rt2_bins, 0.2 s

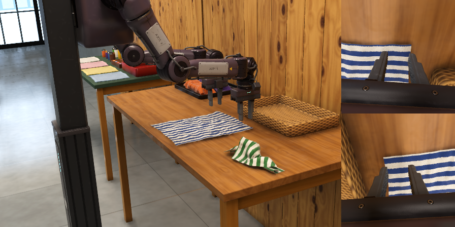R 562 -122 57, -1 0 -100, -100 0 1, 34. L 561 127 56, -1 0 -100, 100 0 -1, 34. Base. Camera -297 -1459 588, 35 88 -30, 92 -39 -6

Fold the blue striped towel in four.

0 129 128 115 128 128 128 177 129 128 116 128 128 128 176 128 128 128
